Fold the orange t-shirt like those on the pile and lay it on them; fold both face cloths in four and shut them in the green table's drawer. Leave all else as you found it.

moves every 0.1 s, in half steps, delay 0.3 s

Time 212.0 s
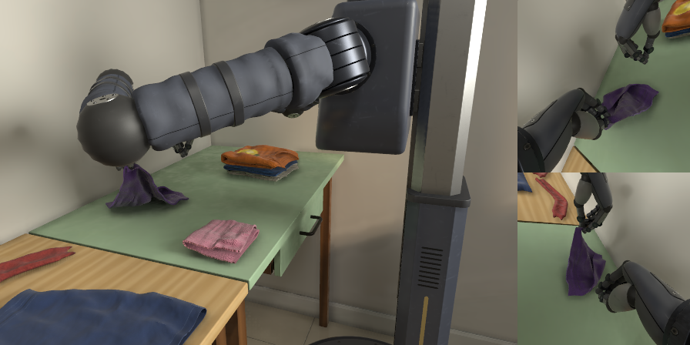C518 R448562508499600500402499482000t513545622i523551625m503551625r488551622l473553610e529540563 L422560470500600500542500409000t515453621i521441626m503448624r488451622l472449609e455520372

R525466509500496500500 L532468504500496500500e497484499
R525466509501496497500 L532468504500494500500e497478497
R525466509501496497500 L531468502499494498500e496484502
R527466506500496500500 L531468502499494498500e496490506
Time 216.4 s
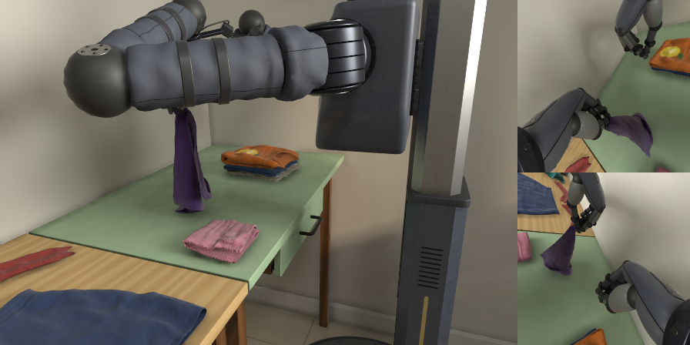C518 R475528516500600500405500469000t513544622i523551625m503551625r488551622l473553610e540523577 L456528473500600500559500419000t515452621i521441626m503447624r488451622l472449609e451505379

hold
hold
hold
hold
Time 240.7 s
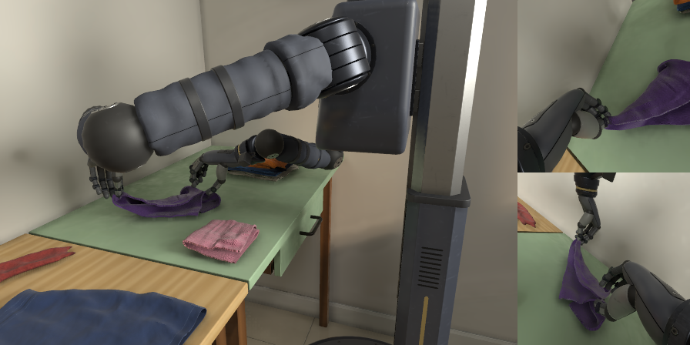C518 R462582484457589513415455527028t515527623i521569625m504571625r487568622l472570609e553577531 L411579469500600500541500409000t515452621i523441627m503447625r488451622l472450609e455523375

R479514476492504475500
R479514476492502475500
R478514479491502473500e455482476
R481514480490502476500e452476490
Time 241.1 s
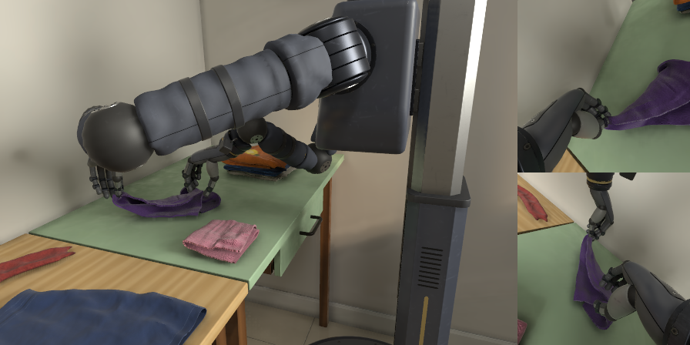C518 R460582477479597507408477532030t515525624i521570625m504570625r487570622l472572609e542576520 L411579469500600500541500409000t515452621i523441627m503447625r488451622l472450609e455523376

R486514488495502487500e468482503
R494514496498502496500e488490512
R500516500e496496517
R501516502e500498515
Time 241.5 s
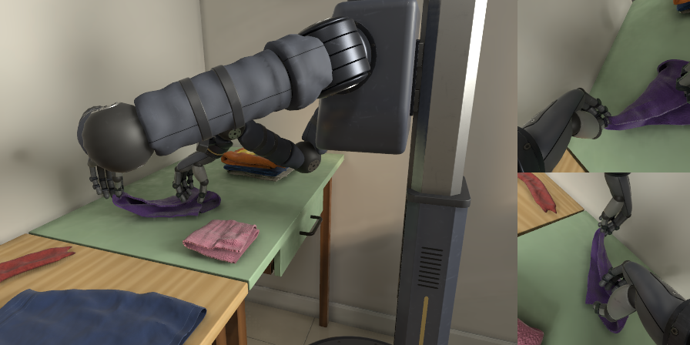C518 R456585472498600501406498535031t515524624i521570626m504570625r487571622l472572609e533572515 L411579469500600500541500409000t515452621i523441627m503447625r488451622l472450609e455523376

R500518500e502500510
R498516501
R494510502
R489504505
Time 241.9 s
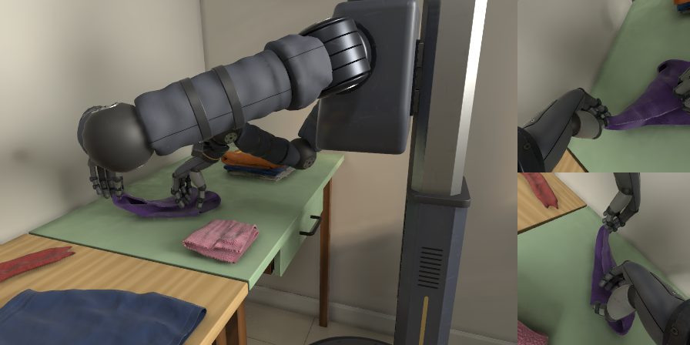C518 R456589472500600500407500536031t515524624i521570626m504570625r487571622l472572609e531571517 L411579469500600500541500409000t515452621i523441627m503447625r488451622l472450609e455524376

R487500505
R487500505
R487502505
R489502505
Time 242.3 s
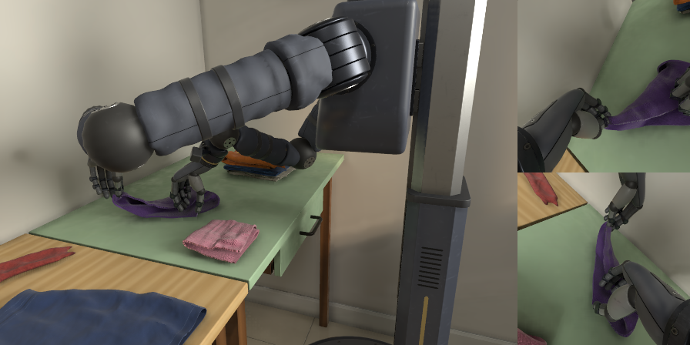C518 R454591472500600500407500536031t515524624i521570626m504570625r487570622l472572609e531571518 L411579469500600500541500409000t515452621i523441627m503447625r488451622l472450609e455523375

R493500503
hold
hold
hold
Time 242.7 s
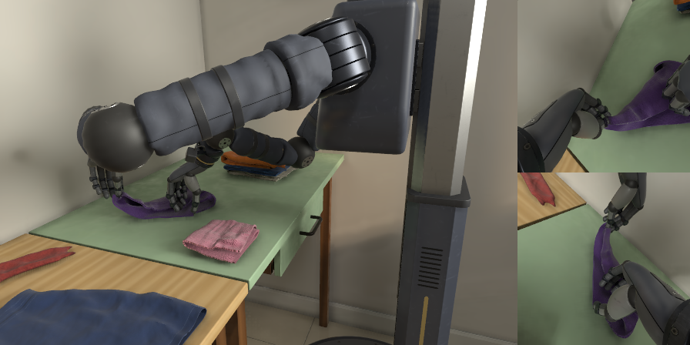C518 R452591473500600500407500536031t515524624i521570626m504570625r487570622l472572609e530570518 L411579469500600500541500409000t515452621i523441627m503447625r488451622l472450609e455523375

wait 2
R500504500
R500508500
R500510500
R501510502
R503508501
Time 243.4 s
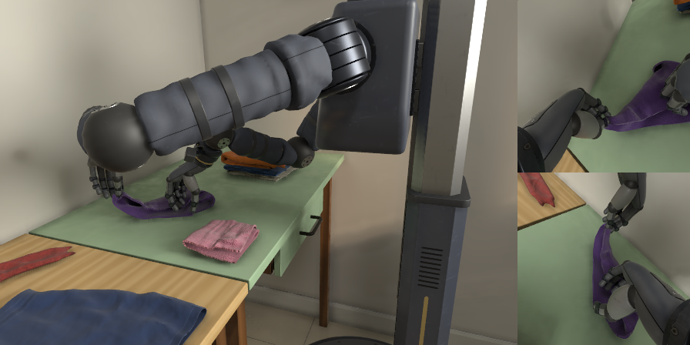C518 R451592473500600500407500535031t515524624i521570626m504570625r487570622l472572609e530570518 L411579469500600500541500409000t515452621i523441627m503447625r488451622l472450609e455523375

Rr501501500
Rm500500501
hold
Rt500504500i500496500m500497500r500496500l500496500
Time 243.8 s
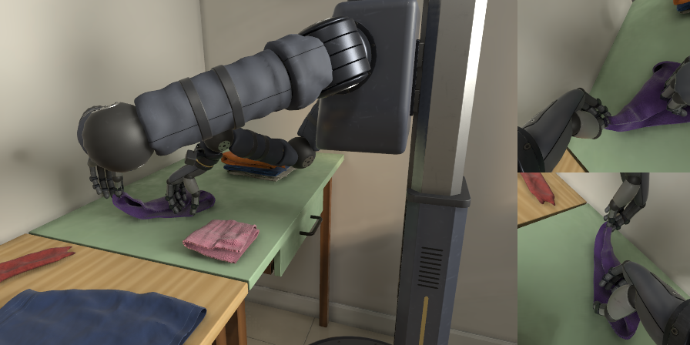C518 R451593473499600500407499535031t515524624i521570625m504570625r487570622l472572609e531570518 L411578469500600500541500409000t515452621i523441627m503447625r488451622l472450609e455523375

R498506501i500495500m500495500l500495500
R496506502t500505500i500495500m500495500r500496500l500495500
R496504502t500504500i500494500m500495500r500496500l500494500
R496504502t500504500i500494500m500495500r500496500l500494500
R496506502t500504500i500494500m500495500r500496500l500494500
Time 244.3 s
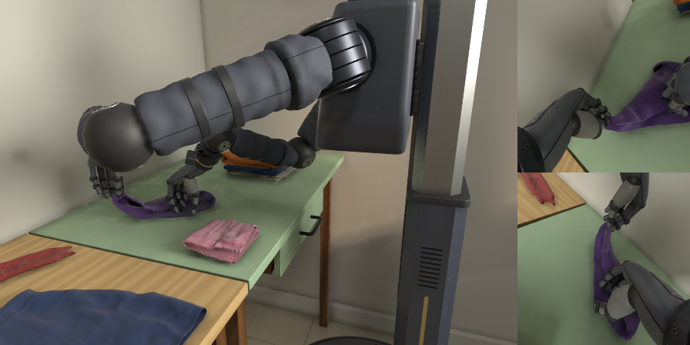C518 R451593473499600500407499535027t515526624i521568626m504568625r488568621l472569609e530570518 L411579469500600500541500409000t515452621i523441627m503447625r488451622l472450609e455523376

R496506502t500504500i500494500m500495500r500496500l500494500
Rt500504500i500494500m500495500r500496500l501494500
R498506501t500505500i500494500m500495500r500496500l501494500
R496506502t500505500i500493499m500495500r500496500l500494500
